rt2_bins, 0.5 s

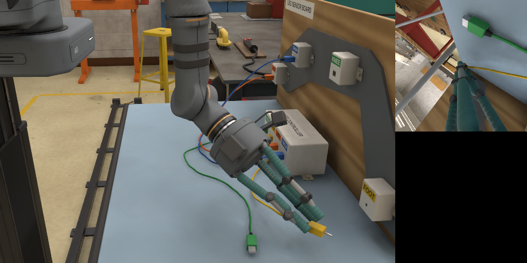R 605 -330 58, 65 -56 -51, -39 33 -86, 20. Base. Camera 414 -881 460, 1 91 -40, 100 -1 0

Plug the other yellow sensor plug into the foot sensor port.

0 140 135 147 129 128 202 255 128 128 128
